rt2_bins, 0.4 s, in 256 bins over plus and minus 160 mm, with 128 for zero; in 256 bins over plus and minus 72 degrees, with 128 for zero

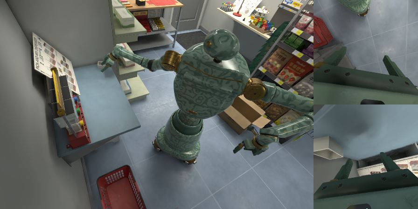R 51 -817 847, 42 -57 -70, 81 59 1, 82. L 294 357 864, 0 -1 -100, -34 94 -1, 110. Base. Camera 865 -56 1680, -61 -18 -77, -40 91 10

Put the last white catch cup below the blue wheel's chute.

0 63 100 125 129 128 122 64 128 128 128 128 128 128 0 128 128 128
